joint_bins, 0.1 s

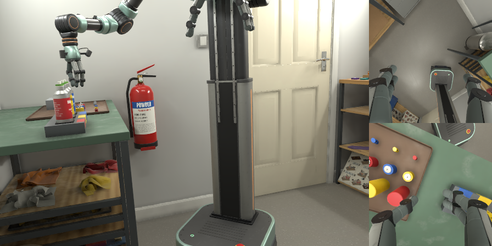R joints -5 47 93 48 -88 -67, 399 -482 1005, -1 1 -100, 35 94 1, 48, tips 0 -33 145, 12 32 146, -12 32 147. L joints 39 -1 76 0 -115 90, 596 232 1135, 0 0 -100, 0 -100 0, 126, tips 0 75 145, 12 -74 147, -12 -74 147. Torso joints 945. Base. Camera 1282 506 1058, -86 -48 -20, -47 88 -6

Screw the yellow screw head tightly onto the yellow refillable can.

117 136 122 137 143 119 98 128 128 128 128 128 128 128 128 128 128 128 128 128 128 128 255 128 128 128 128 128 128 128 128 128 128 128 128 128
